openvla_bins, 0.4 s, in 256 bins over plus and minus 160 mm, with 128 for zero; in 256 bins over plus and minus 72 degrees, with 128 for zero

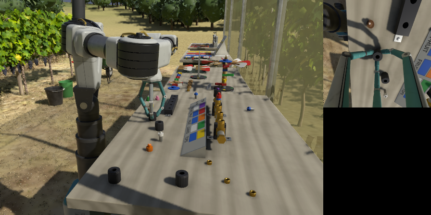R -40 31 1065, 0 95 31, 86 16 -49, 26, tips 0 -18 199, 17 10 200, -18 10 199. Base. Camera 387, 0 -95 -31

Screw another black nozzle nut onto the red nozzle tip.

133 110 122 127 125 127 15 128 131 128 126 127 127 131 126 127 128 128 128
